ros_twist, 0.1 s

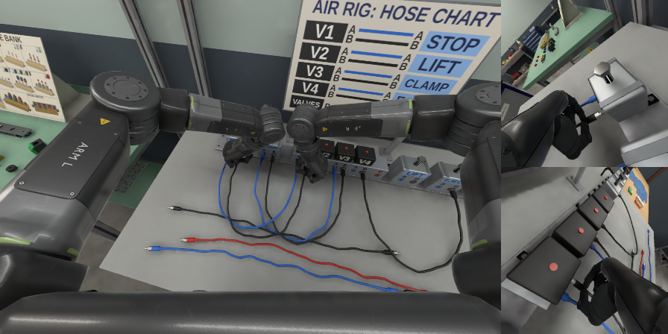R 411 -179 892, -3 28 -96, -27 -93 -26, 0, tips 18 38 106, 19 54 108, 6 45 62, -10 43 56, -22 42 51. L 466 41 892, 0 -5 -100, -16 -99 5, 0, tips 18 -38 106, 19 -54 107, 6 -45 63, -10 -42 56, -22 -42 51. Base. Head 0 54. Camera 71 -1 1426, 58 0 -82, 0 -100 0

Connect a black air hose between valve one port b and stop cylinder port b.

right_twist: {linear: {x: 0.032, y: -0.008, z: 0.004}, angular: {x: 0.00, y: 0.00, z: 0.00}}
right_gripper: {position: 0.001}
right_thumb: {thumb_x: 0.000, thumb_y: 0.000, thumb_z: 0.000}
right_index: {index_x: 0.000, index_y: 0.000, index_z: 0.000}
right_middle: {middle_x: 0.000, middle_y: 0.000, middle_z: 0.000}
right_ring: {ring_x: 0.000, ring_y: 0.000, ring_z: 0.000}
right_little: {little_x: 0.000, little_y: 0.000, little_z: 0.000}
left_twist: {linear: {x: 0.030, y: -0.009, z: -0.001}, angular: {x: 0.00, y: 0.00, z: 0.00}}
left_gripper: {position: 0.000}
left_thumb: {thumb_x: 0.000, thumb_y: 0.000, thumb_z: 0.000}
left_index: {index_x: 0.000, index_y: 0.000, index_z: 0.000}
left_middle: {middle_x: 0.000, middle_y: 0.000, middle_z: 0.000}
left_ring: {ring_x: 0.000, ring_y: 0.000, ring_z: 0.000}
left_little: {little_x: 0.000, little_y: 0.000, little_z: 0.000}
cmd_vel: {linear: {x: 0.000, y: 0.000}, angular: {z: 0.00}}
head: {pan: 0.00, tilt: 0.00}
